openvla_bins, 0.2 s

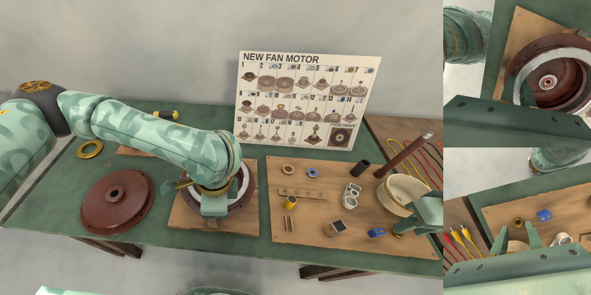R 446 193 428, 0 64 77, -99 -8 7, 35. L -11 142 441, 2 62 78, 1 -78 62, 13. Base. Head 6 50. Camera 494, 0 -64 -77

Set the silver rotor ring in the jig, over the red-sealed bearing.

128 128 128 128 128 128 81 128 128 128 128 128 128 1 128 128 128 128 128
